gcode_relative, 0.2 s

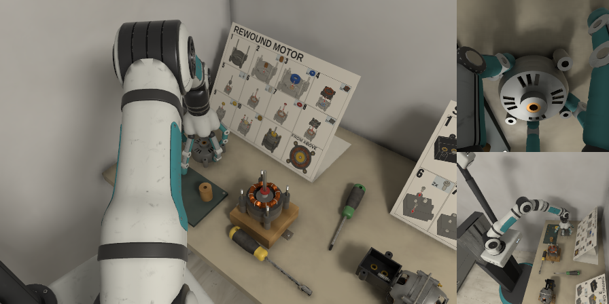R 454 505 18, 0 0 -100, 60 -80 0, 78, tips 0 -47 146, 92 -30 144, 28 39 147, -27 38 146, -96 -31 142. Base. Camera 70 -178 817, 39 57 -73, 79 -61 -6

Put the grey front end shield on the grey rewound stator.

G91 G1 X0.0 Y0.0 Z0.0 A0.0 B0.0 C0.0 S63.9
M100 (index) -1.2 0.2 0.4
M100 (little) 1.9 0.2 0.8
